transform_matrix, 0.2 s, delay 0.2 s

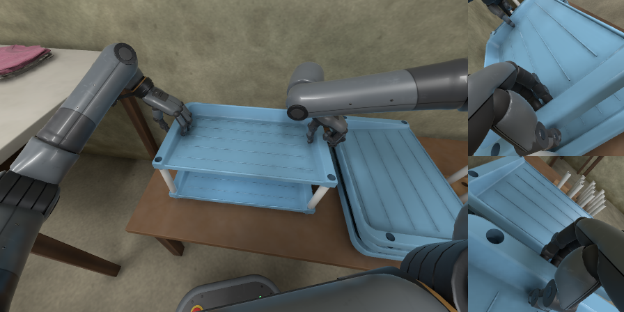R 483 -354 712, 2 -1 -100, -31 -95 0, 36, tips 16 16 124, 25 68 125, 6 68 124, -14 42 57. L 609 97 715, 2 -1 -100, 30 96 0, 36, tips 16 -23 123, 26 -75 124, 6 -75 124, -15 -74 121. Base. Head -10 50. Camera 126 -13 1126, 63 -11 -77, -18 -98 0
right matrix: 0.951 -0.310 0.022 0.483 -0.310 -0.951 -0.009 -0.354 0.023 0.002 -1.000 0.712; gripper: 0.036; thumb: 0.016 0.016 0.124; index: 0.025 0.068 0.125; middle: 0.006 0.068 0.124; ring: -0.014 0.042 0.057
left matrix: -0.955 0.296 0.024 0.609 0.295 0.955 -0.013 0.097 -0.027 -0.005 -1.000 0.715; gripper: 0.036; thumb: 0.016 -0.023 0.123; index: 0.026 -0.075 0.124; middle: 0.006 -0.075 0.124; ring: -0.015 -0.074 0.121
base: 0.000 0.000 0.000
head: -0.176 0.873

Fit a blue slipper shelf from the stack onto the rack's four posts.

right matrix: 0.951 -0.309 0.020 0.483 -0.309 -0.951 -0.010 -0.354 0.022 0.003 -1.000 0.725; gripper: 0.049; thumb: 0.017 0.014 0.124; index: 0.026 0.079 0.125; middle: 0.006 0.078 0.124; ring: -0.014 0.041 0.062
left matrix: -0.955 0.295 0.024 0.610 0.295 0.955 -0.011 0.097 -0.026 -0.003 -1.000 0.729; gripper: 0.051; thumb: 0.016 -0.014 0.123; index: 0.026 -0.081 0.124; middle: 0.006 -0.082 0.124; ring: -0.015 -0.079 0.121
